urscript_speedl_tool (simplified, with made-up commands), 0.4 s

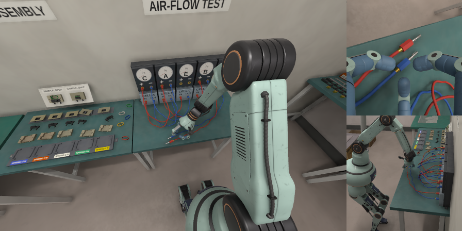R 21 645 321, -53 79 -31, -77 -30 56, 27, tips 0 -22 133, 19 11 132, -19 10 132. Base. Head -10 54. Camera 693, 0 81 59, 100 0 0

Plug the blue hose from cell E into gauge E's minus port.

speedl(in_tool([-0.012, 0.027, 0.038, -0.08, -0.04, 0.04]), a=5)
rq_move(216)
set_thumb([0.000, 0.005, -0.002])
set_index([-0.004, -0.002, -0.001])
set_middle([0.005, -0.002, 0.000])
set_base([0.000, 0.000, 0.000])
set_head([0.00, 0.00])
